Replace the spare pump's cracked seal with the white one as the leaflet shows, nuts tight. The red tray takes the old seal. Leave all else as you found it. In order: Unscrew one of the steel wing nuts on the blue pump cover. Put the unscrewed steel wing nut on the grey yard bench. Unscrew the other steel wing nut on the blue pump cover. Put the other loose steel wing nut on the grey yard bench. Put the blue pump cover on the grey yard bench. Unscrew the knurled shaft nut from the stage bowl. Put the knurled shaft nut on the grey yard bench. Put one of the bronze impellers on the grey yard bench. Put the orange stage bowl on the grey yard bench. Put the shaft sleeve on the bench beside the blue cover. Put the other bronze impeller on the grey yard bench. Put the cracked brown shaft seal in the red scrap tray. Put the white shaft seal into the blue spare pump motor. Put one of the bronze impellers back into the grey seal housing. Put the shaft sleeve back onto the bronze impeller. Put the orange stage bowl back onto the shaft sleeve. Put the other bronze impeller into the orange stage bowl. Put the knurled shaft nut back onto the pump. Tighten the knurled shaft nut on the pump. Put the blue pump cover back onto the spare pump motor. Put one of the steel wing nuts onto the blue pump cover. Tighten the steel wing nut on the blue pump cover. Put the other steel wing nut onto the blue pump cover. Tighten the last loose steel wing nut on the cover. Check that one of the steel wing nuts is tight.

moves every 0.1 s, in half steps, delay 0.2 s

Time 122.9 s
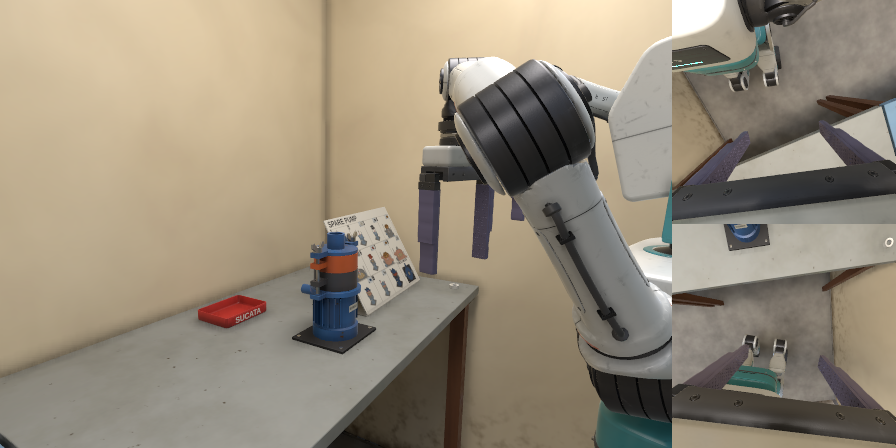C509 R606529472500600500575500566128e677486474 L549539409500600500425500433128e540493337

hold
L500498500
L500496500
R500502500e503492503 L500490500e500490500
Re505486506 L500486500e500484500
Re506484508 L500482500e500480500
Re506482508 L500478500e500478500
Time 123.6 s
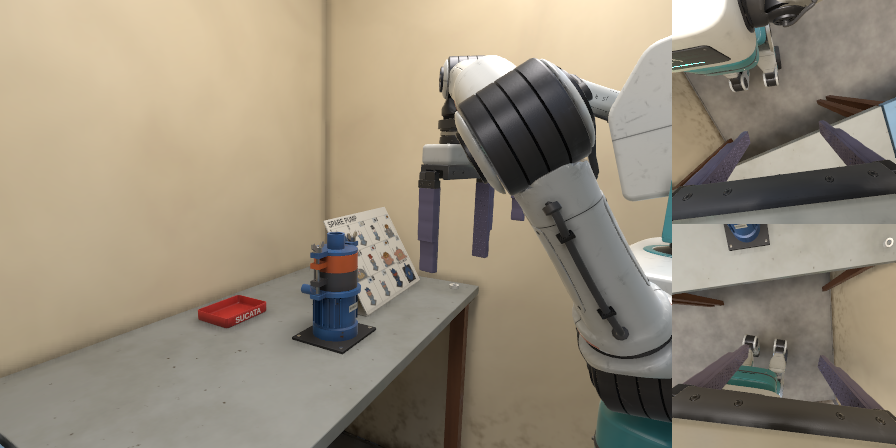C509 R606529472500600500575500566128e678485475 L549537409500600500425500434128e540491337

Re506478508 L500474500e500474500
Re506474508 L500472500e500470500
Re508472509 L500468500e500466500
Re508470509 L500464500e500464500
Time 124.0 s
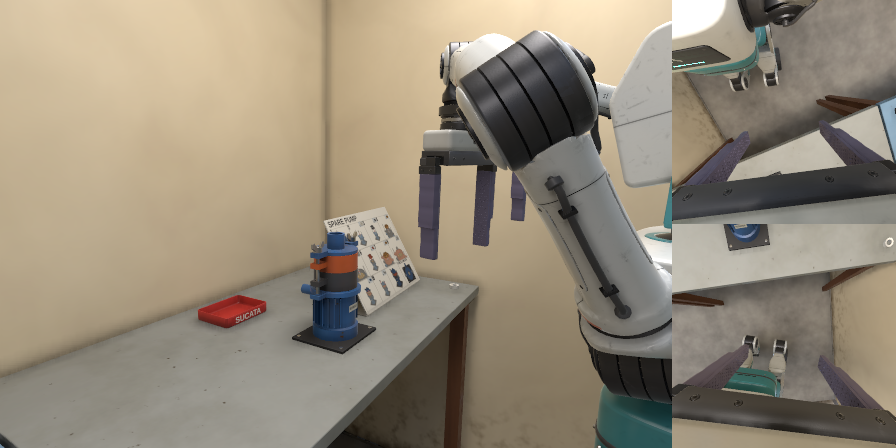C509 R606529472500600500575500566128e679480476 L549532409500600500425500434128e540485337

Re506468511 L500462500e500462500
Re506468511 L500460500e500460500
Re506468511 L500458500e500460500
Re503468510 L500456500e501460502
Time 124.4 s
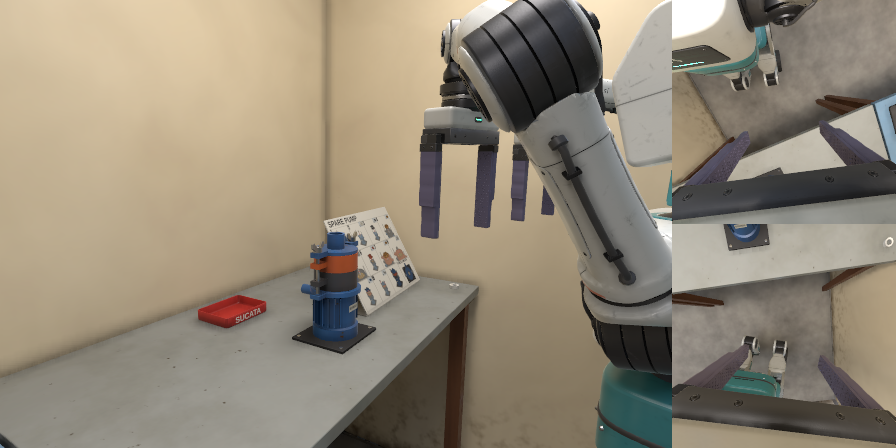C509 R606529472500600500575500566128e680473478 L549524409500600500425500434128e540477337

Re503468510 L500456500e501458502
Re503468510 L500456500e501458502
Re500468510 L500456500e501458502
Re500468510 L500458500e501458502
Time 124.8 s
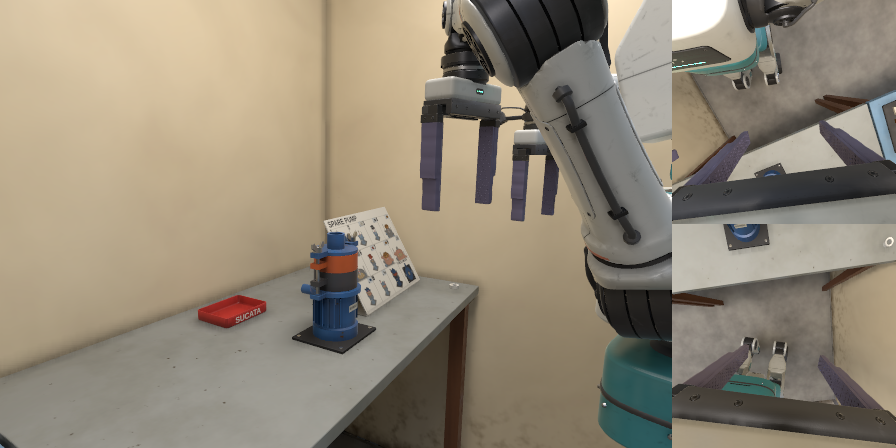C509 R606529472500600500575500566128e681466481 L549514409500600500425500434128e540468337

Re500466510 L500460500e500460500
Re499466508 L500460500e500460500
Re499466508 L500462500e500460500
Re498466510 L500466500e499462498
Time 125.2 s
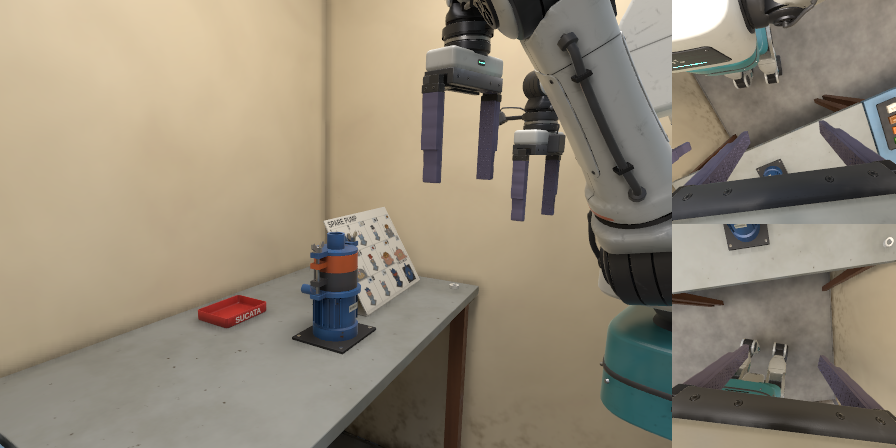C509 R606529472500600500575500566128e681459483 L549505409500600500425500434128e540459338

Re496466508 L500470500e496462498
Re496470508 L500472500e497468500
R500498500e497478505 L500476500e499474498
Re498484504 L500480500e500480500
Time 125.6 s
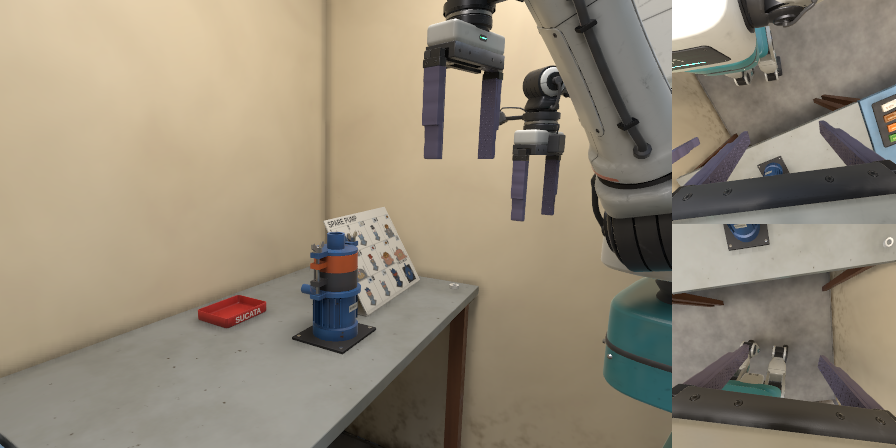C509 R606529472500600500575500566128e680452484 L549497409500600500425500433128e540450337

L500484500e500484500
L500488500e500488500
L500494500
hold
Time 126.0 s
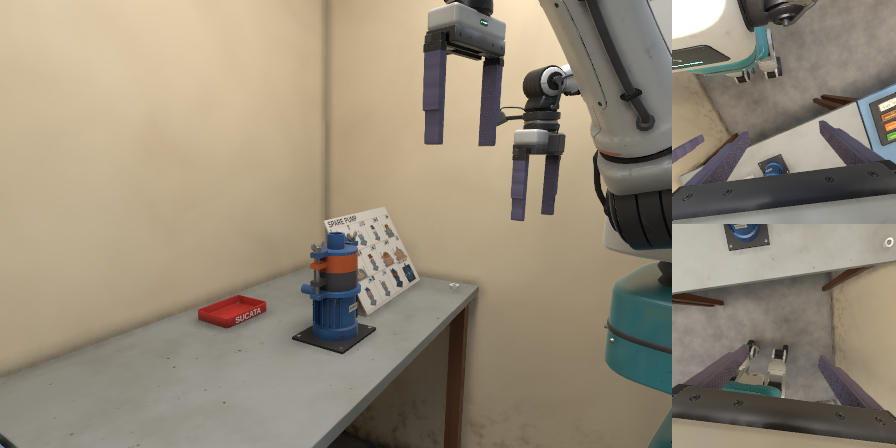C509 R606529472500600500575500566128e679449485 L549493409500600500425500434128e540447337

R500498500
hold
hold
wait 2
L499498498500498500500
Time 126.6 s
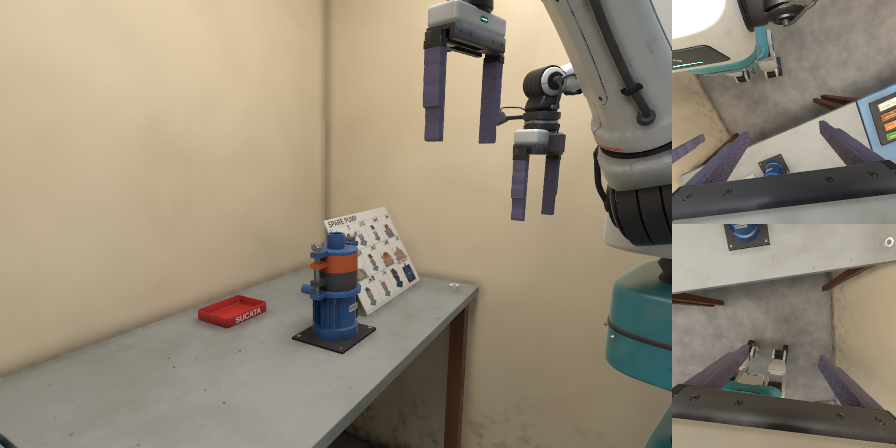C509 R606529472500600500575500566128e679448485 L549493409500600500425500433128e540447337

L497496497501496502500
L495496494503492503500
L492494491503490503500
L491492486504486502500
L489492483505482503500
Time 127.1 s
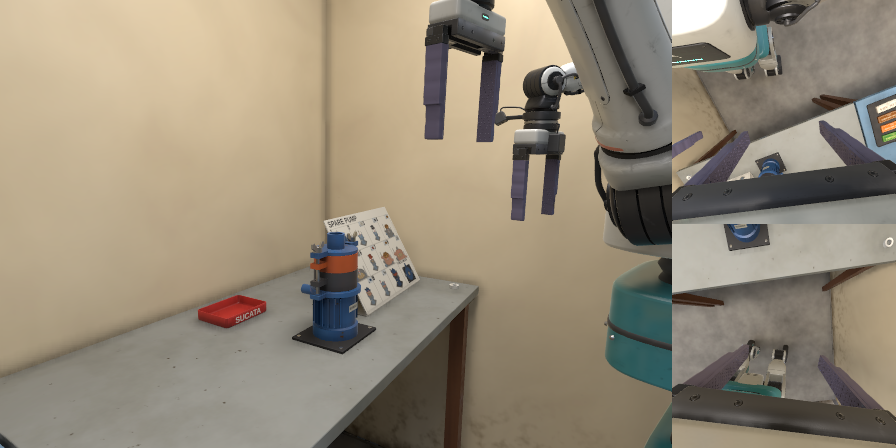C509 R606529472500600500575500566128e679448485 L548492407498600502430500429128e540447335

L488490482507480505500
L487488477508476506500e515502465
L484488474509472505500e517504460
L486486473511470504500e516508459
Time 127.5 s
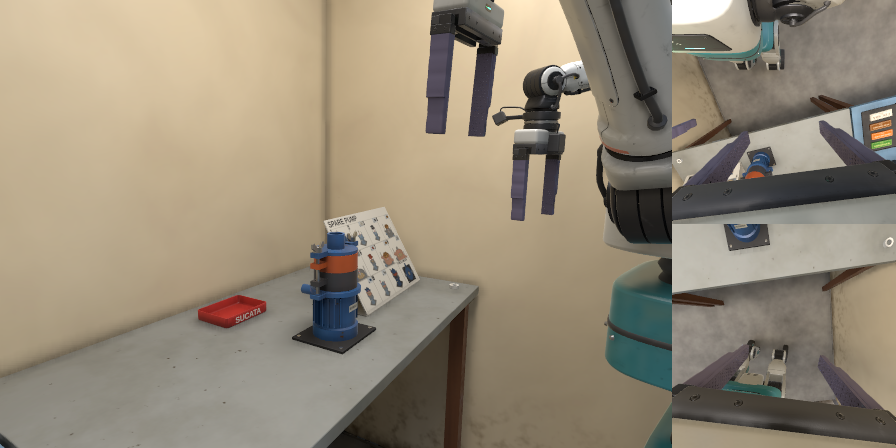C509 R606529472500600500575500566128e679448485 L545490403494600507443502418128e542448329

L483486470511468504500e514512457
L483488467512466506500e515516455
L485488466515464503500e515520452
L485488463517462502500e515524452
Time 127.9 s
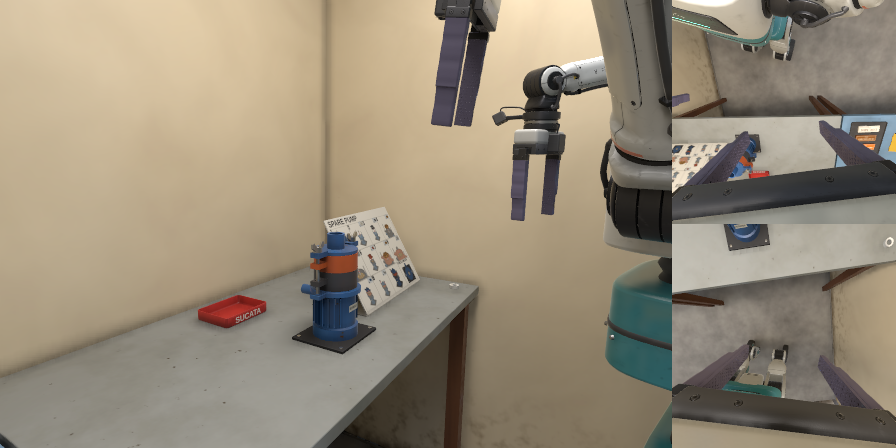C509 R606529472500600500575500566128e679448485 L542487397489598513462508408128e545451319

L484490461517460502500e515528452
L485492463518460500500e512532451
L488494463520460496500e512536451
L488498463522458495500e510540453
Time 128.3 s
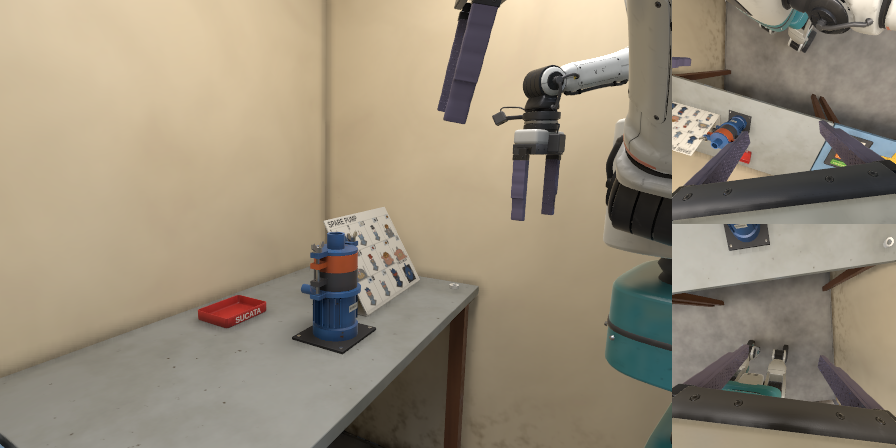C509 R606529472500600500575500566128e679448485 L538485389483596523491521403128e548457308

L489500465522458495500e507546455
L492502468523458494500e506548459
L493504472525460493500e502552462
L495504475526462491500e499554467
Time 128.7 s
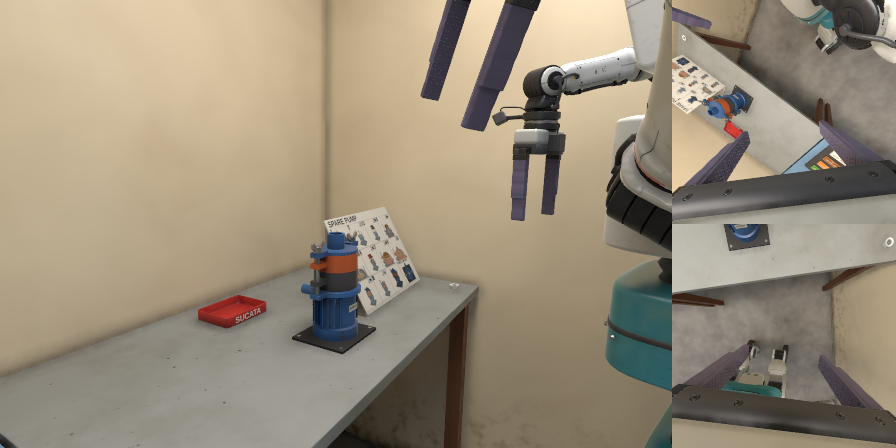C509 R606529472500600500575500566128e679448485 L536485381478591534522538410128e550468298

L496506480527462488500e494558471
L497508484528462487500e491558479
L500508490527464486500e486558483
L501508494527468486500e484554490
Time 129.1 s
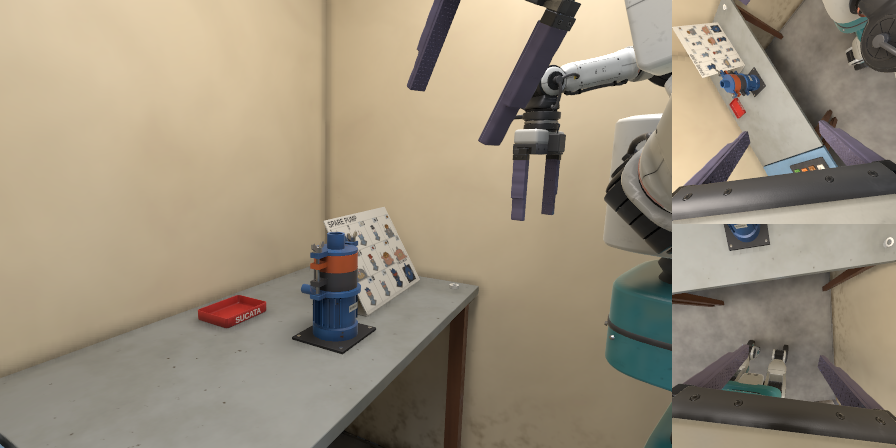C509 R606529472500600500575500566128e679449485 L535486376473584547553554434128e548481291

L503508500529470484500e481554495
L505508506529472484500e476552502
L506506511526472484500e472544507
L509504514526474484500e472538513
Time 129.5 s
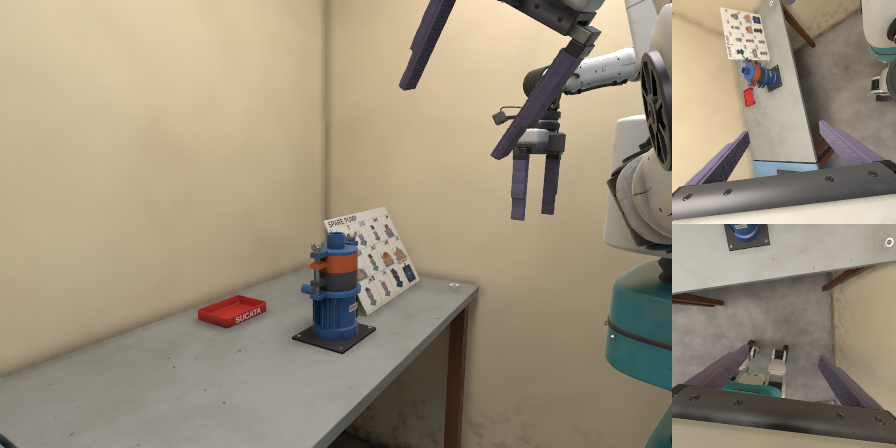C509 R606529472500600500575500566128e679448485 L536488376470576557569558458128e544493290

L510500515526478484500e470536517
L512498518526480484500e466530522
L515498521525480487500e465522526
L517494525524482488500e464512529
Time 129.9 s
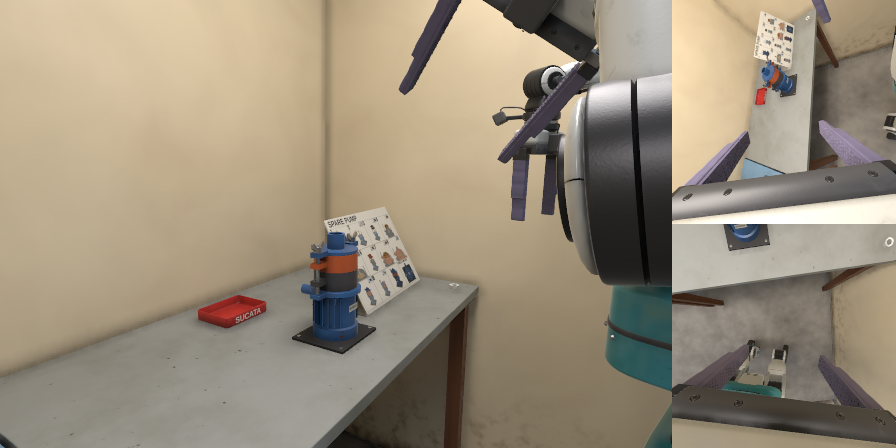C509 R606529472500600500575500566128e679449485 L538488380468567566582555483128e537501294

L517492525524482488500e466504531
L517490525522484489500e467500532
L520490525522486489500e470492532
L522488524521486491500e475488533
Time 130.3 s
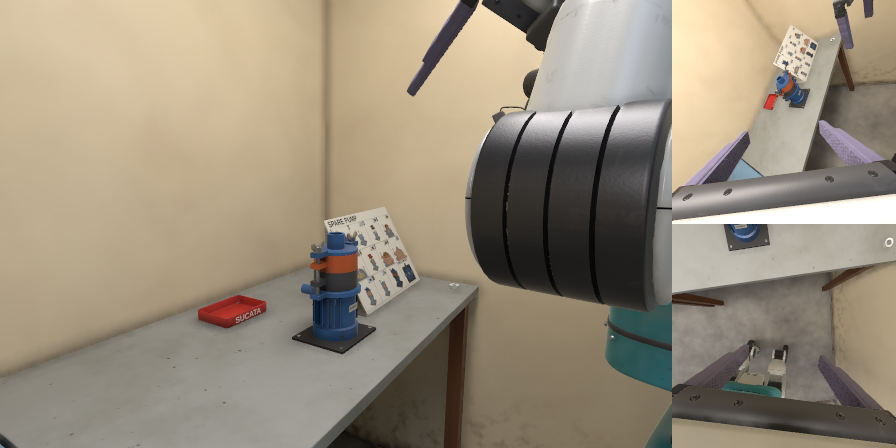C509 R606529472500600500575500566128e679449485 L542486386463556574587549507128e529503301

L525496531509498495500e470474542
L525510549483524504500e463464556
L519526564459546510500e460460568
L516536567450554512500e461462576
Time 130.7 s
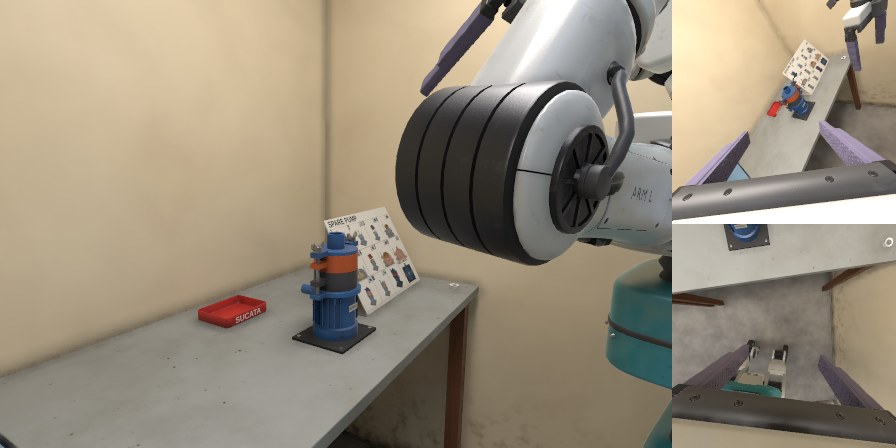C509 R606529472500600500575500566128e679448485 L547487395469559575588548499128e522497310

L517542561453554512500e468466575
L517542556459552513500e476470571
L515546553460550512500e482472569
L515548550463548512500e486474568
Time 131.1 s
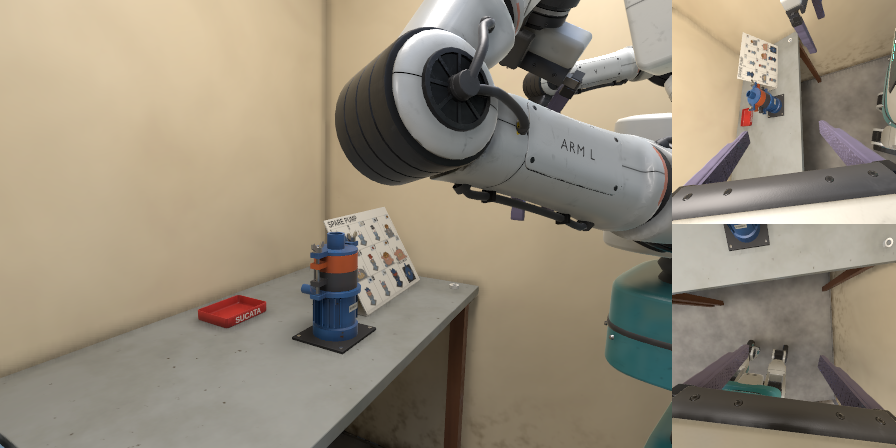C509 R606529472500600500575500566128e679448485 L550495407488579560575547454128e515489327

L515550544466546509500e490478567
L515550537469542510500e493480565
L511550532471538508500e497482559
L510548528472536507500e499484555
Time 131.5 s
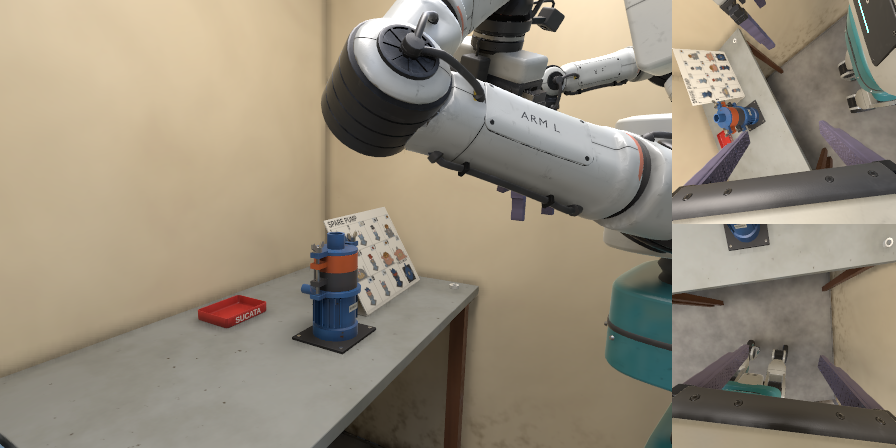C509 R606529472500600500575500566128e679448485 L554507417500593536546532417128e512484343

L507546525475532507500e501486551
L506544521477530506500e502488547
L505542516480526504500e504490540
L506538513483524504500e505492537
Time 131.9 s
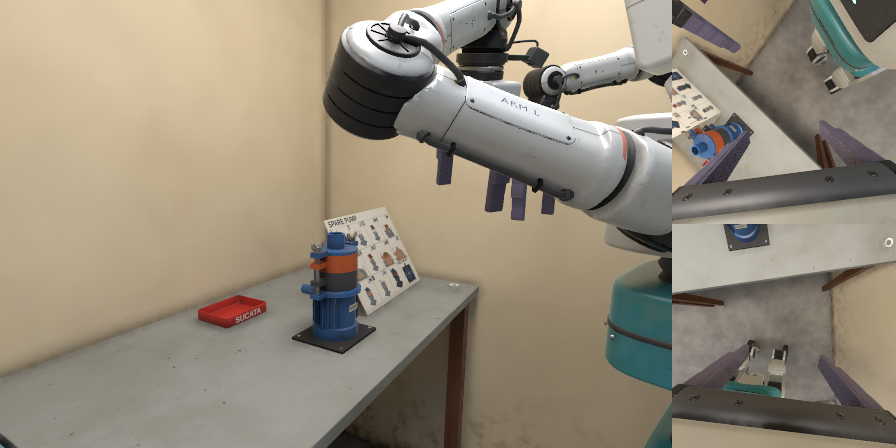C509 R606529472500600500575500566128e679448485 L555516422502598519525518405128e512480355

L503532510485520504500e505492532
L502528509487518503500e504496527
L501524507490514503500e506494523
L501520504491510502500e505494519
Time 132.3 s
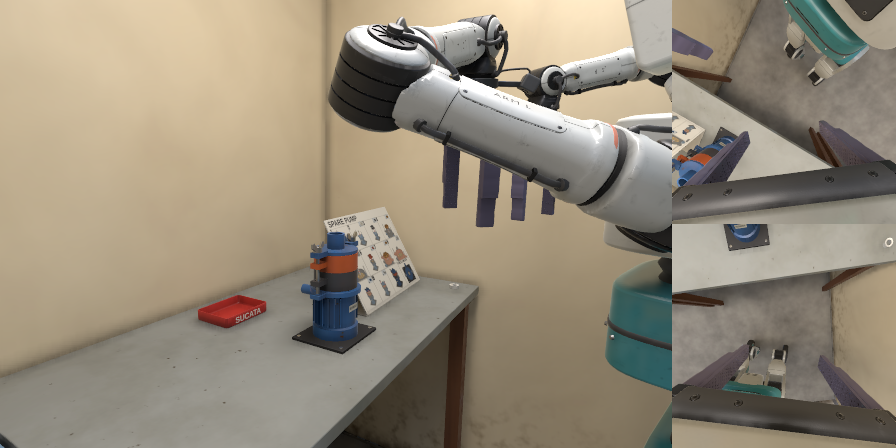C509 R606529472500600500575500566128e679448485 L556524425501600505507504400128e514479362

L500512503494508502500e503496513
L498508501496506501500e502498509
L500504500
hold
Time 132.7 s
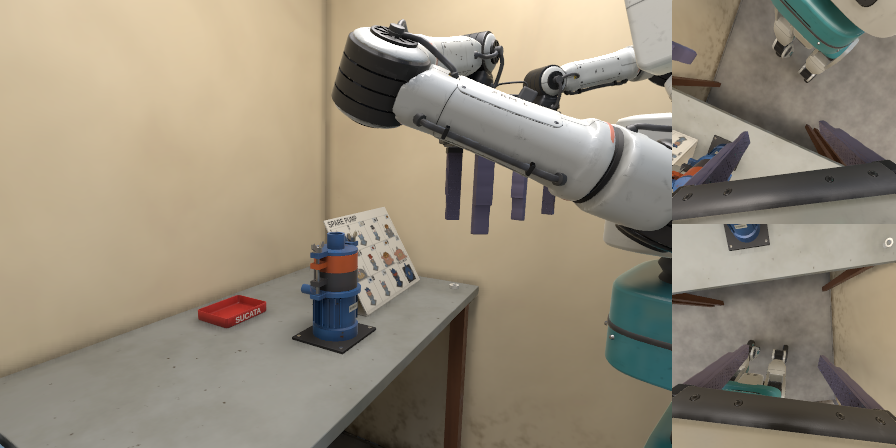C509 R606529472500600500575500566128e679448485 L556527425500600500502500400128e514478366

hold
L500500500
hold
B503500498
B512500491
B526500481
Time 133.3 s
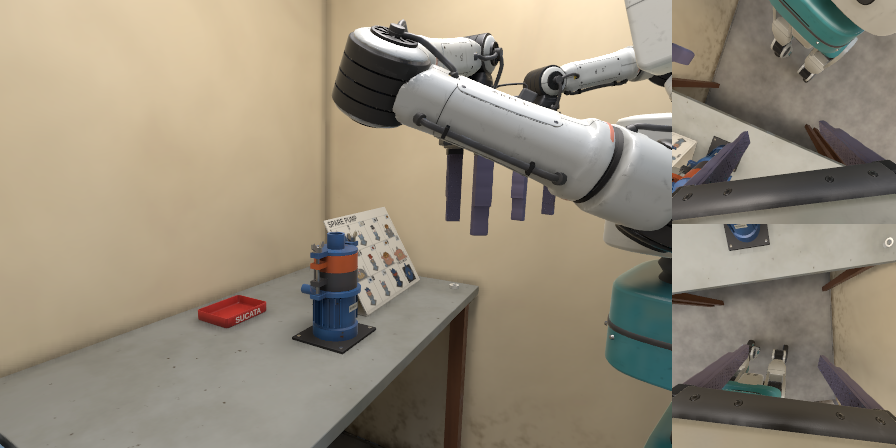C509 R606529472500600500575500566128e679448485 L556527426500600500502500400128e514478366

B540499472
B551498464
L499502506 B557498459
R501500502 B560498457
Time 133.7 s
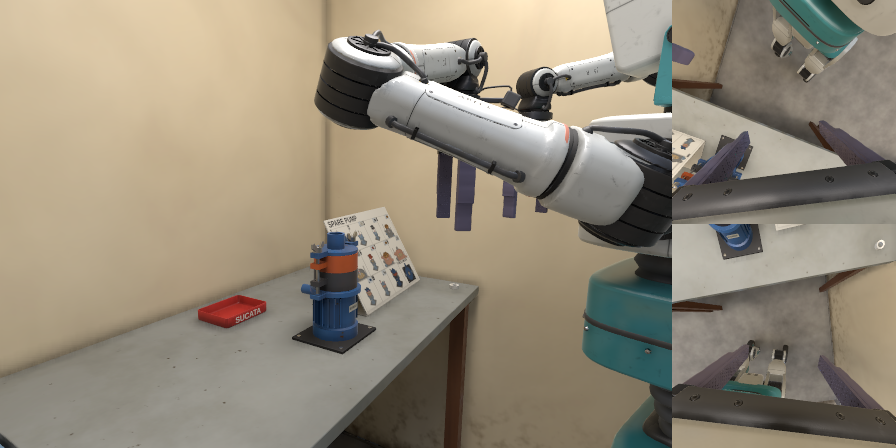C509 R603529487500600500580500560128e677448494 L549527444500600500494500400128e503478388

B558498458
B553498462
B544498468
B533499476
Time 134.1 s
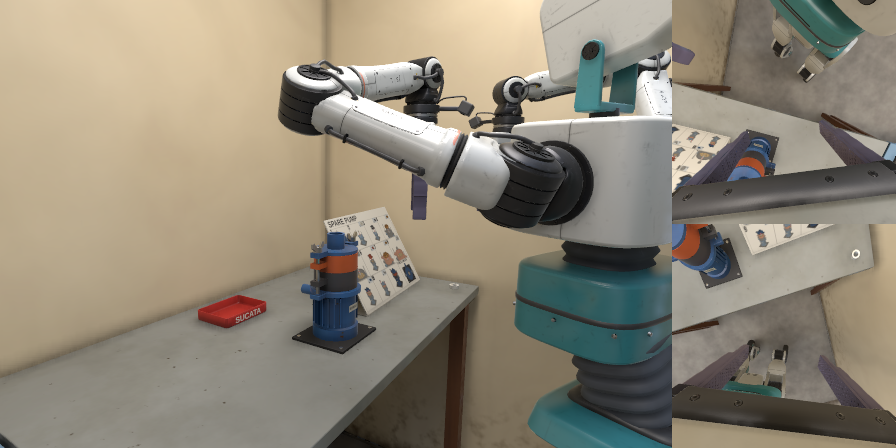C509 R600529511500600500587500549128e675448508 L542527476500600500481500402128e489478426

B519500486
L501498494 B507500497
B506500510
B513500525
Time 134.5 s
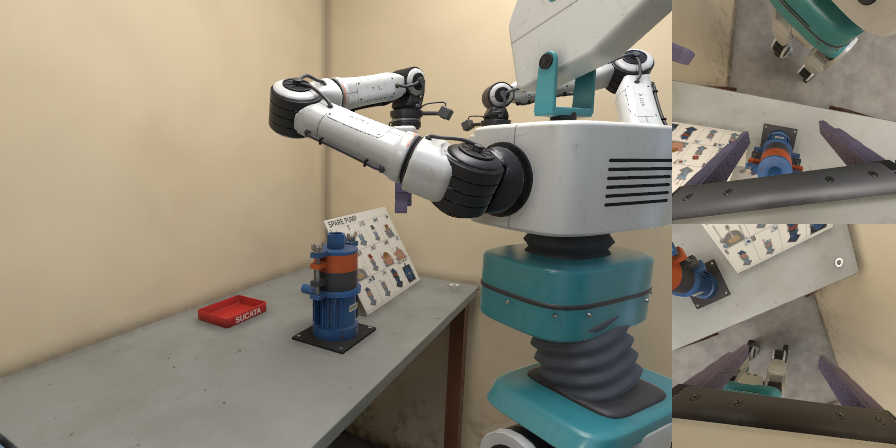C509 R600529521500600500589500545128e674448514 L540527488500600499476500403128e485478440

R495502504 B524501539
L494504505 B532501551
B539502560
R499500498 L499500498 B543502567
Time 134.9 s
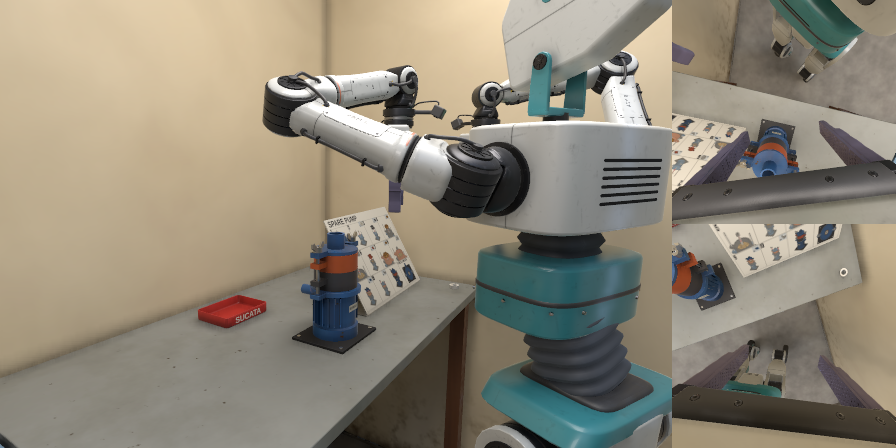C509 R589529525500600500585500553128e660448529 L532527487500600500485500401128e479478434

L499500498 B545503571
B546503573
R499500498 B545503572
B542503567
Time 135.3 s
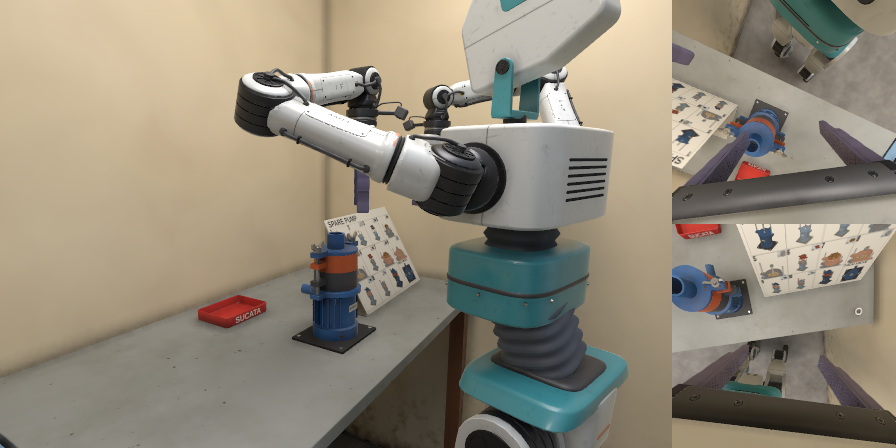C509 R554529535500600500570500571128e626448553 L508527485500600500509500400128e470478422

B537502559
B531502550
B523501538
B515501525
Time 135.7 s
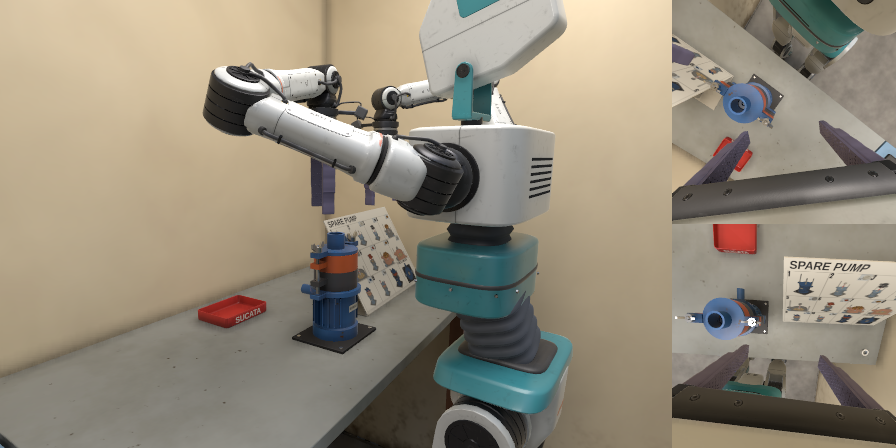C509 R529529537500600500557500582128e594448568 L491527480500600500525500403128e464478410

L503498500 B506500511
R504498502
hold
R503500500 L501500502
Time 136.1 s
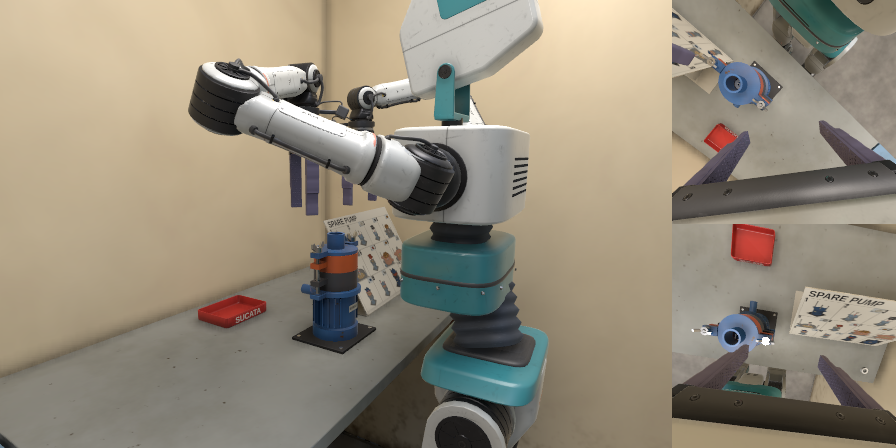C509 R520529537500600500552500585128e585448570 L486527477500600500531500405128e464478407

hold
hold
hold
R512504518500500500460e512516521 L501504504500492500460
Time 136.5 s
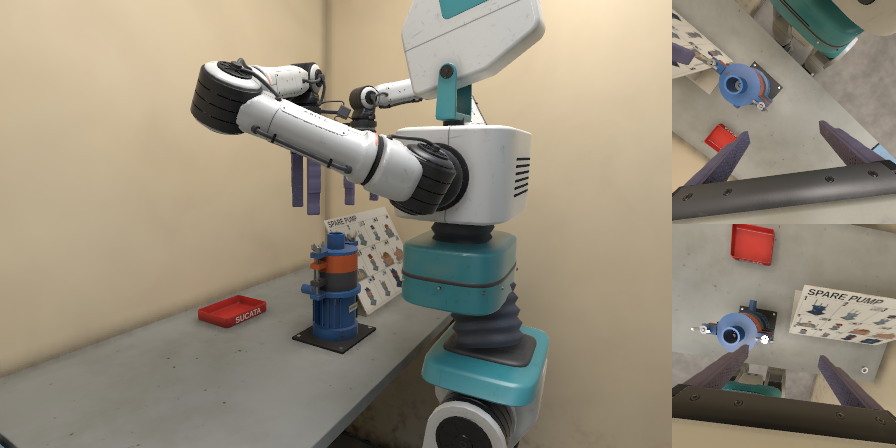C509 R520529537500600500552500585128e586448571 L486527477500600500531500405128e464478408

R524510539500500500460e527538545 L499508508500482500460
R535516562500500500460e541558562 L500510516500472500460
R544518575e552572566 L501512520500464500500
R549520582e562574557 L500514518500462500460
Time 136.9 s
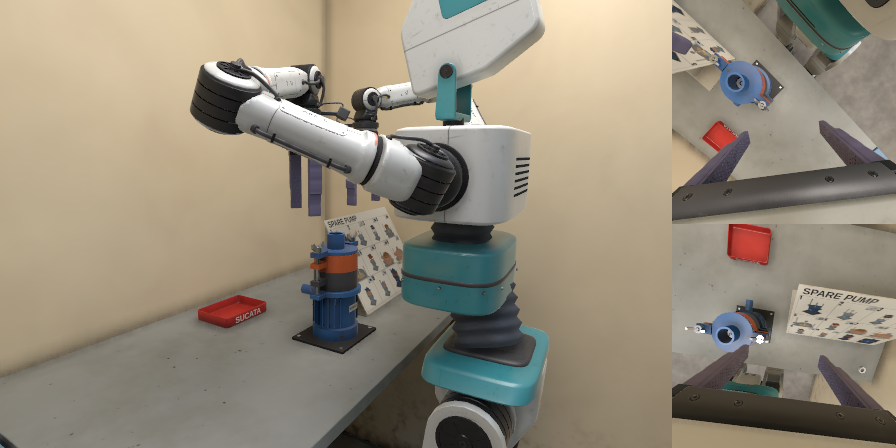C509 R524531542500600500552500585128e591456579 L486528478500600500540500408126e464478409

R550520583502500499460e567564541 L500514518500462500460
R550520583502500499462 L500514518500464500460
R550520583e564570528 L500514518500464500460
R548520584 L500516518500462500465
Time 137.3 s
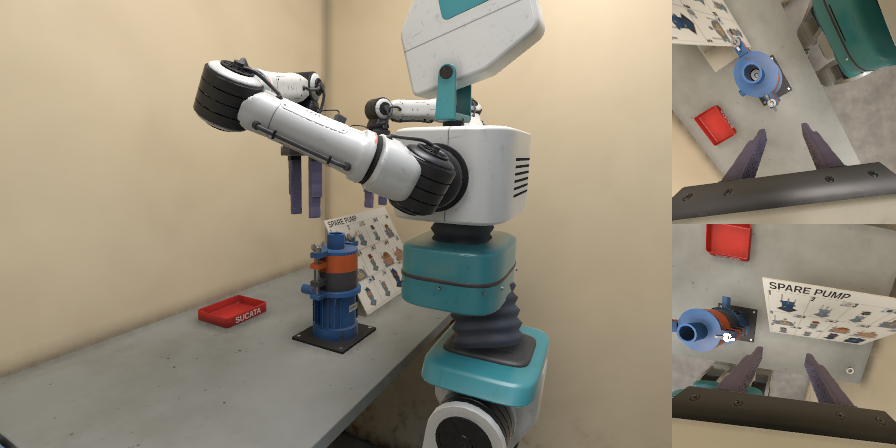C509 R534535560499600499552501585057e606471589 L486531483500600500564500424044e464476412

R548520584 L500514518500462500500
R549518582 L500514518501464502500
R546518579 L498514517501464502500
R536514563 L500514518502462499500
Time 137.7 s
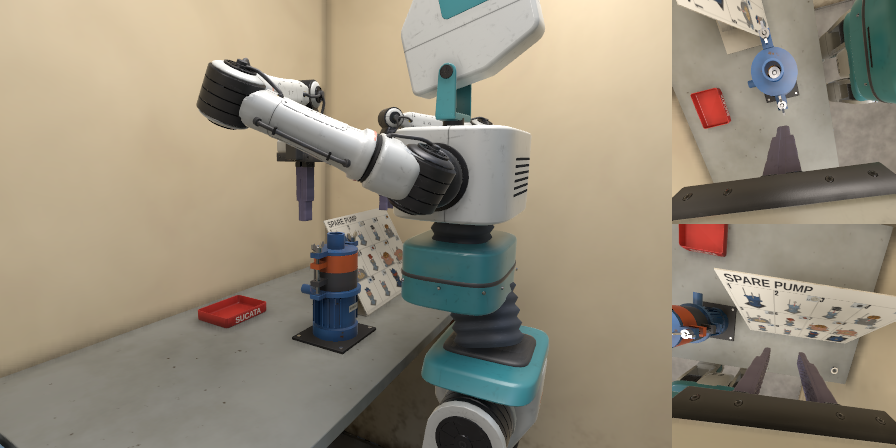C509 R544539579499600499552501585050e619487593 L486535487500600500583500445000e464476416

R525510544 L500514518502462499500
R513504523 L498516517500462500500
L500514518500464500500e505490516
R498500501 L500514518500464500500
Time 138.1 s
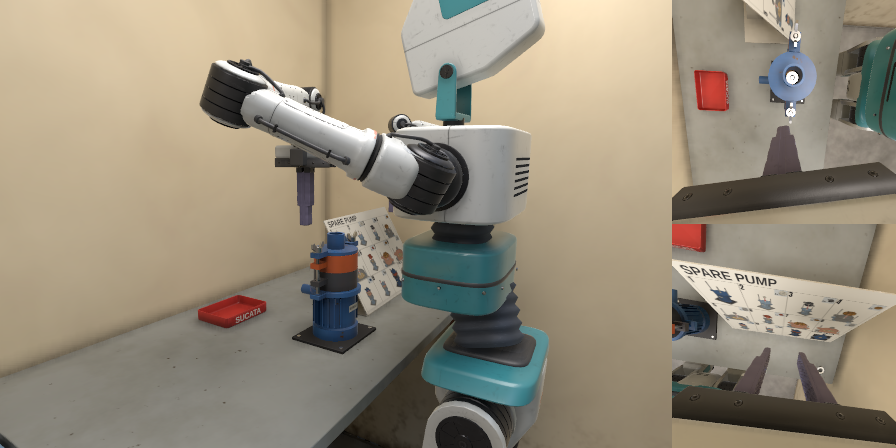C509 R552542591499600499552501585050e625494592 L486538491500600500597500474000e464475419

L500512518500464500500
L499510514500472500500
L500508510501480502500
hold
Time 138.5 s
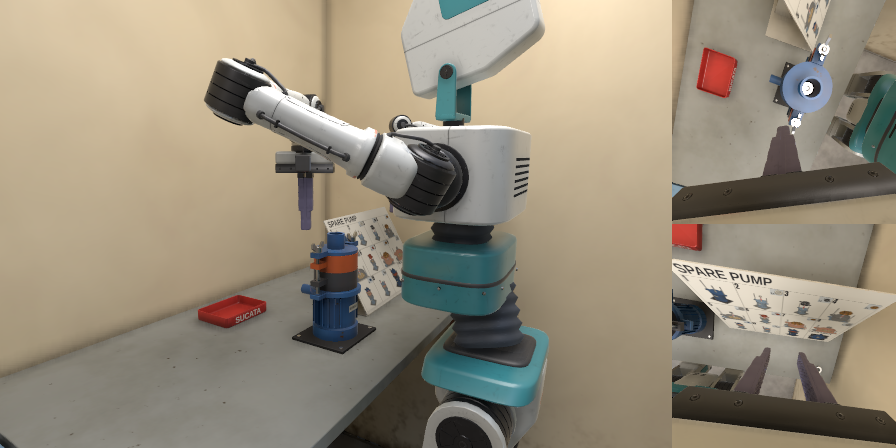C509 R552542591500600500552500585050e625493592 L486541495501600500600499500000e465474423

L500500500500498500500
hold
hold
L500514503500504500500
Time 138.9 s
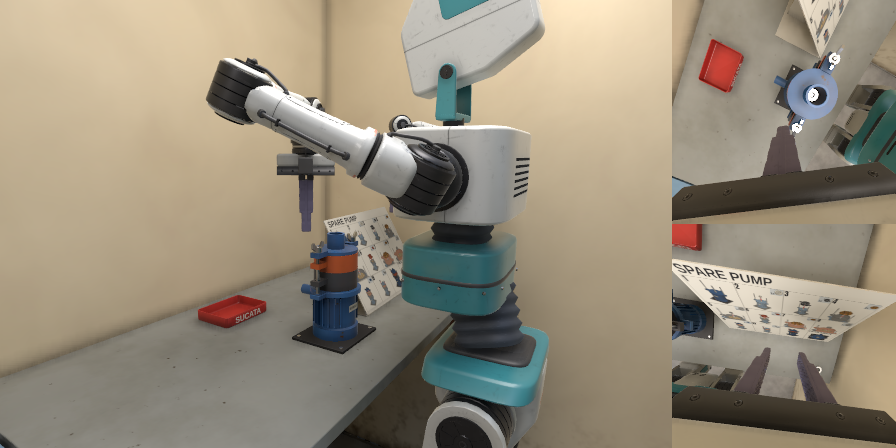C509 R552542591500600500552500585050e625493592 L486541495500600500600500504000e465474423

L498528504500508500500
L498538504500510500500
L499536498500510500500
L499522470500508500500
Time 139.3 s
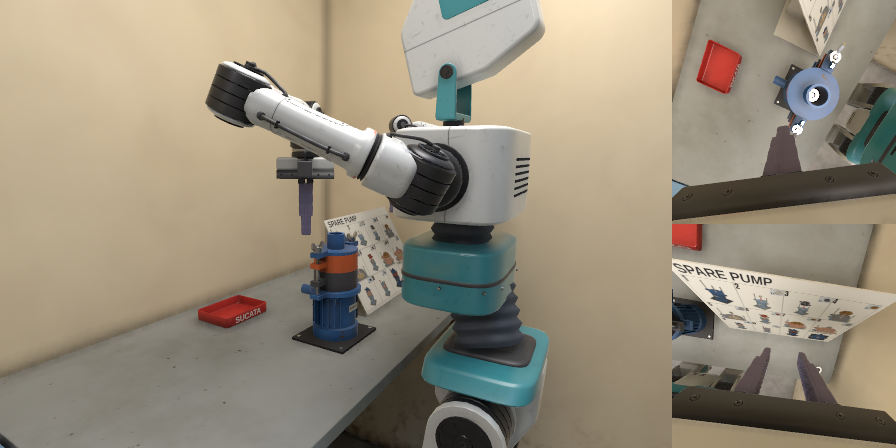C509 R552542591500600500552500585050e625493592 L485547496500600500600500499000e464476424

L503508446
L527500447
L553498464e506484482
L567498497
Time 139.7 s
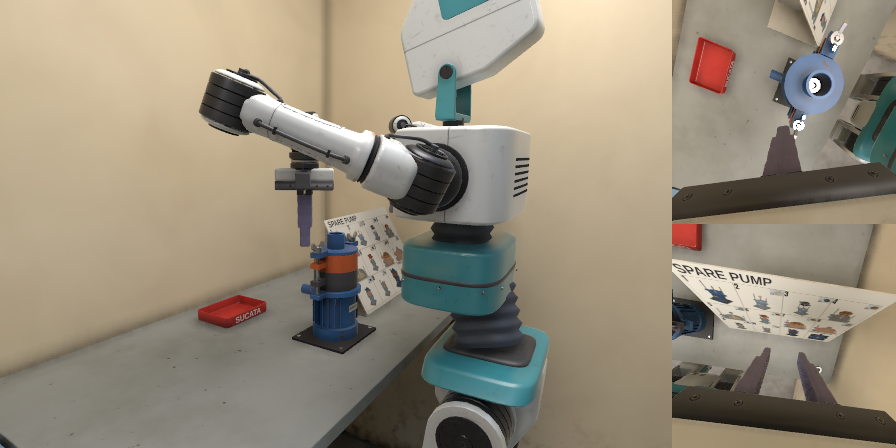C509 R552542591500600500552500585050e625493592 L486550489500600500600500496000e463478416

L563500526
L539500554
L509498568
L474498563
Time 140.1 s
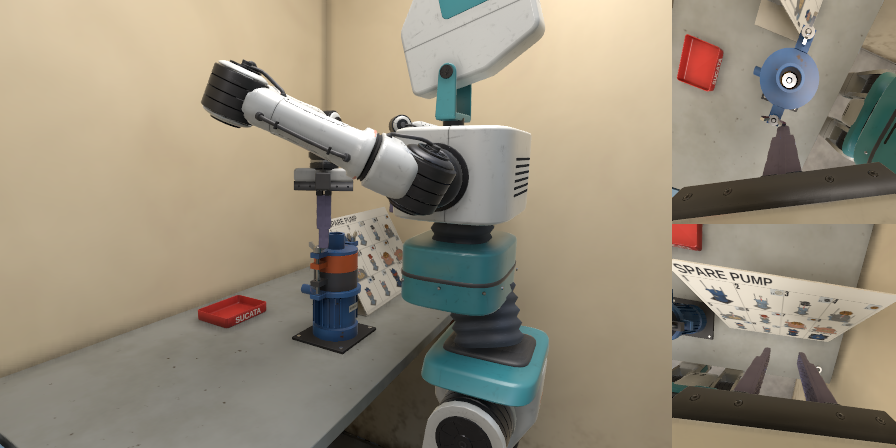C509 R552542591500600500552500585050e625493592 L498549490499600500600501496000e465474426

L447500543
L434500510
L434500479
L457500450
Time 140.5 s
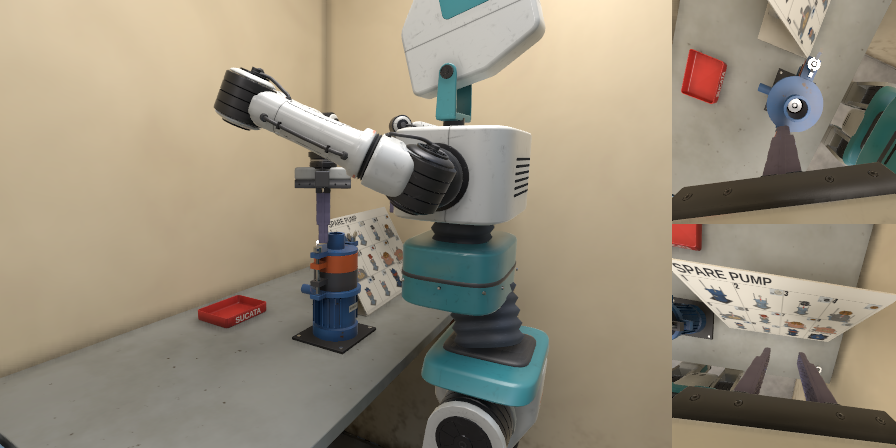C509 R552542591500600500552500585050e625493592 L492549501501600499600499496000e464477430

L485500435e496498431
L518500436
L547500454
L564500484
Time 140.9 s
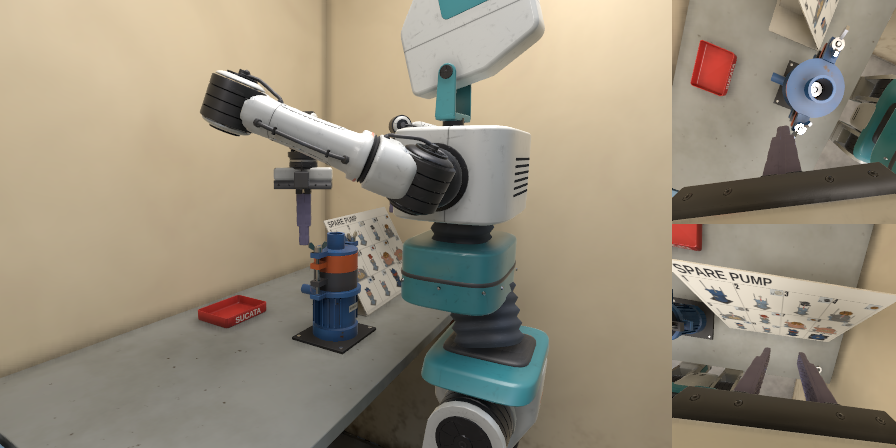C509 R552542591500600500552500585050e625493592 L485549490500600500600500496000e463477417

L567500512
L551498544
L525498565
L488500567
